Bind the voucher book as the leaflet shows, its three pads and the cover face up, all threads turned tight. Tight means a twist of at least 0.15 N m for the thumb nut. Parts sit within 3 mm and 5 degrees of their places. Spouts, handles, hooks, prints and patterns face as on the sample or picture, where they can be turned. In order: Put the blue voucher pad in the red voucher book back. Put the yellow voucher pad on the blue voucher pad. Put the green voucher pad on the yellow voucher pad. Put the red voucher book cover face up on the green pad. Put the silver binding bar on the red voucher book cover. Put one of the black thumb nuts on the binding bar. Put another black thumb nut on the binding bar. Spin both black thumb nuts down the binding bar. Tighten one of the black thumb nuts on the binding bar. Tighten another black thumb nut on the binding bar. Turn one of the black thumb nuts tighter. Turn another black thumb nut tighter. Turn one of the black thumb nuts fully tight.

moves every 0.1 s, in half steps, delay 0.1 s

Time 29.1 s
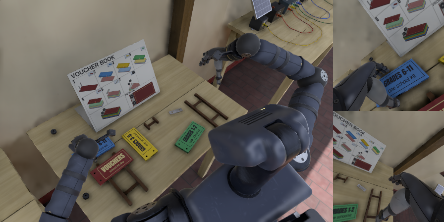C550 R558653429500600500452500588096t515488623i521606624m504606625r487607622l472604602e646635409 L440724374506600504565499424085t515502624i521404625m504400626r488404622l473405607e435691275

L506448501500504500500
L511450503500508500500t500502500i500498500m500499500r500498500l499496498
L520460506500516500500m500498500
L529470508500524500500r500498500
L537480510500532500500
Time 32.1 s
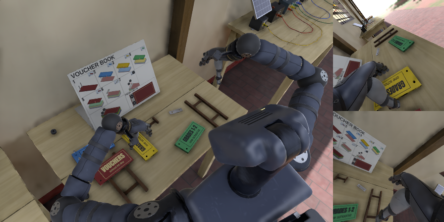C550 R558653429500600500452500588096t515488623i521606624m504606625r487607622l472604602e646635409 L493722388508600495430502429087t515504624i521402625m504402625r488402622l473405607e442698306

hold
Le493490500
Le477468498
L500500500500502500500e464444499
Le462434500
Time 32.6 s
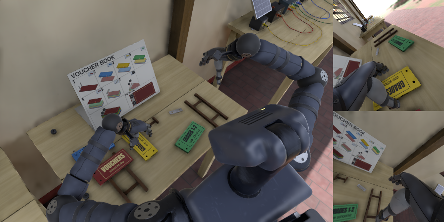C550 R558653429500600500452500588096t515488623i521606624m504606625r487607622l472604602e646635409 L493722388508600495430502429087t515504624i521402625m504402625r488402622l473405607e440695305

Le466432502
Le472432504
Le476436503
Le480436505
Le484436508
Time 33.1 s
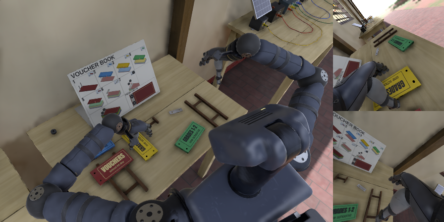C550 R558653429500600500452500588096t515488623i521606624m504606625r487607622l472604602e646635409 L493722388508600495429502429087t515504624i521402625m504402625r488402622l473405607e431673307

Le487434510
Le491434512
Le495434515
Le499434517
Re503496498 Le503436517
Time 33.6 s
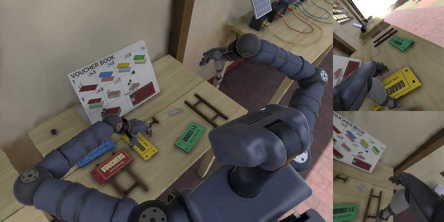C550 R559653429500600500452500588096t515488623i521606624m504606625r487607622l472604602e646635409 L493722388508600495429502429087t515504624i521402625m504402625r488402622l473405607e429655311

Re503494498 Le506438517
Le509436518
Le513438520
Le515440521
Le518444522
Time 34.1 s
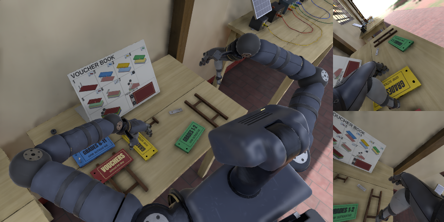C550 R558653430500600500452500588096t515488623i521606624m504606625r487607622l472604602e646634409 L493722388508600495429502429087t515504624i521402625m504402625r488402622l473405607e432638316

Le520450521
Le523452521
hold
hold
L499500498
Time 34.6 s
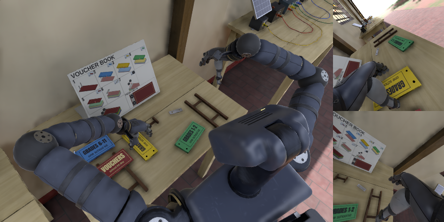C550 R559653430500600500452500588096t515488623i521606624m504606625r487607622l472604602e646635409 L493722388508600495429502429087t515504624i521402625m504402625r488402622l473405607e436629320

hold
hold
L500506500
L500514500
L498520501
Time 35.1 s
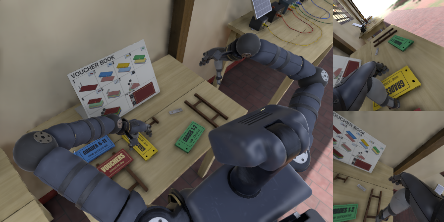C550 R559653429500600500452500588096t515488623i521606624m504606625r487607622l472604602e646635409 L493723388508600495429502429087t515504624i521402625m504402625r488402622l473405607e436631321

L498524501t500495500i500505500m500504500r500504500l500505502e496522505
L500520500t500494500i500506500m500505500r500505500l500506502e494524501
L500514500l500506502e496518500
L500506500t500495500i500505500m500505500r500505500l500504500e498510501
Lt500495500i500506500m500505500r500505500l499501499
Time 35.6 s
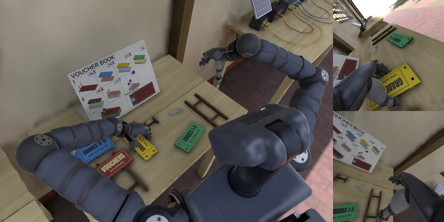C550 R559653429500600500452500588096t515488623i521606624m504606625r487607622l472604602e646634409 L493727389508600495429502430076t515498624i521409625m504406625r488407622l474415610e435635321

Lt500494500i500506500r500505500l499499499
Lt500494500i500506500m500505500r500505500
Lt500499500i500501500m500505500r500505500l499497498
Lm500505500r499500500l499497498
Lm500505500r500499500l499492498
Lm500505500
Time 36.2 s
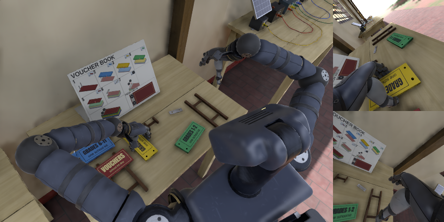C550 R559653429500600500452500588096t515488623i521606624m504606625r487607622l472604602e646634409 L493727389508600495429502429070t515497624i521412625m504412625r487413622l473418611e435635321

Lt500497500i500501500m499500500
Lt500488500i500506500m500502500r500501500
Lt501479500i500510500m500504500r500502500
Lt501473499i500514500m500507500r500503500l500501500
Lt501475498
L500496500i500515499m500508499
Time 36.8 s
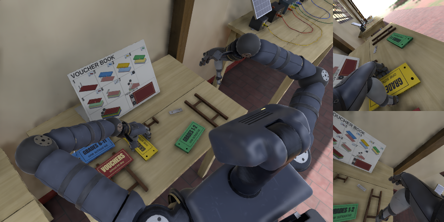C550 R559653429500600500452500588096t515488623i521606624m504606625r487607622l472604602e646634409 L493727388508600495429502429067t515494625i521413625m504412625r488412622l473411609e435635321

L500488500r500504500l500502500e496498490
L500472500e492500484
L500458500e490496476
L499450498t501475497l500502500e489498474
L496450498500504500500e490498476
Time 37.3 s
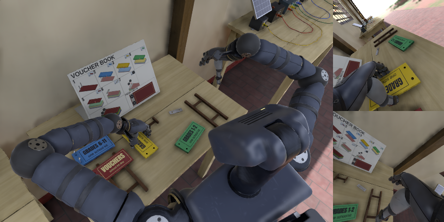C550 R558653429500600500452500588096t515488623i521606624m504606625r487607622l472604602e646635409 L493721388508600495429502429066t515495624i521413625m504413625r487413622l473413609e433635318

L490456499502512499500e491502478
L482468497502518499500
L475478494501526502500t500475498l500501500
L470486493501532502500
L467490492500536500500
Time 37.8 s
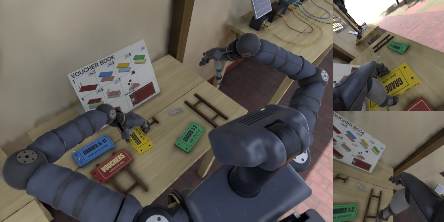C550 R558653429500600500452500588096t515488623i521606624m504606625r487607622l472604602e646635409 L487711387506600495417502445066t515495624i521413625m504413625r487413622l473416609e430638311

L465490493500536500500
L465492493501536502500l500501500
L465492493501536502500e503508512
L465492493500538500500e505504516
L465492493500538500500e506504517
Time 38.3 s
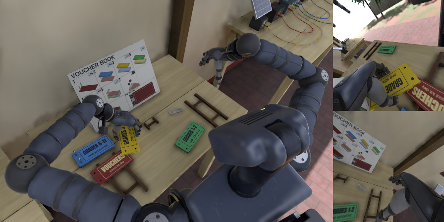C550 R558653429500600500452500588096t515488623i521606624m504606625r487607622l472604602e646635409 L478709386504600494404502473067t515495624i521413625m504413625r487413622l473417609e430642312

L467494492501536502500
L465494493501536502500
L465496493499536503500
L465500493498536501500
L467504492498538501500e511500526
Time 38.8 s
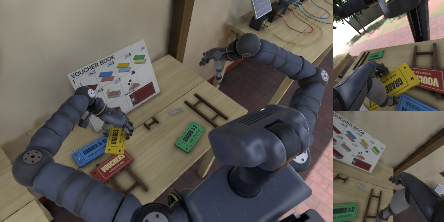C550 R558653429500600500452500588096t515488623i521606624m504606625r487607622l472604602e646635409 L468708383501600494401502511066t515495624i521413625m504413625r487413622l473417609e432645318

L465506493498538501500
L465504493498536501500
L465506493498536501500
L467506492498536501500
L466508491498536501500e513494525
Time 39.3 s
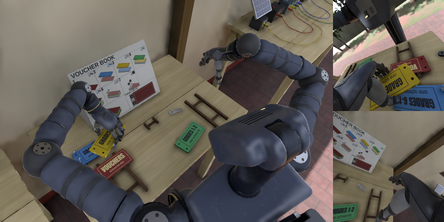C550 R558653429500600500452500588096t515488623i521606624m504606625r487607622l472604602e646635409 L459709382499600493409502542066t515495624i521413625m504413625r487413622l473417609e434645323

L465506493498536501500e515490524
L465504493498536501500e513496520
L470506493498534501500e511500517
L472506494498530501500
L481504496498520501500
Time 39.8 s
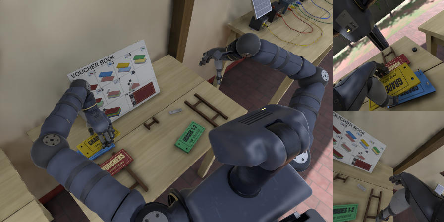C550 R558653429500600500452500588096t515488623i521606624m504606625r487607622l472604602e646635409 L449711380496600492430503571066t515495624i521413625m504413625r487413622l473417609e438645329

L489502497500512500500
L494502499500506500500
hold
hold
hold
L495500496
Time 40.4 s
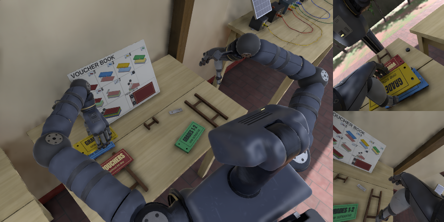C550 R558653429500600500452500588096t515488623i521606624m504606625r487607622l472604602e646635409 L448711379495600492434503575066t515495624i521413625m504413625r487413622l473417609e438645330

L488502491
L482504486
L482506486
L488506491
L495506496
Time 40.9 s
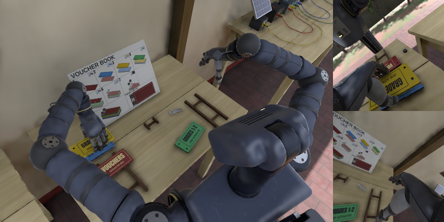C550 R558653429500600500452500588096t515488623i521606624m504606625r487607622l472604602e646635409 L444713377495600492434503575066t515495624i521413625m504413625r487413622l473417609e437646328

L500506500
hold
L500504500
L500504500
L500506500
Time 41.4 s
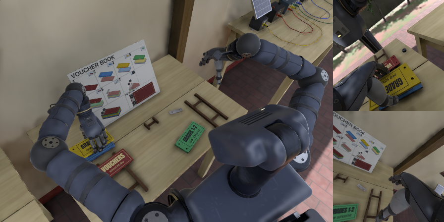C550 R558653429500600500452500588096t515488623i521606624m504606625r487607622l472604602e646635409 L444714377495600492434503575066t515495624i521413625m504413625r487413622l473417609e437647328

L500506500
L500506500
L500506500
L501506502
hold
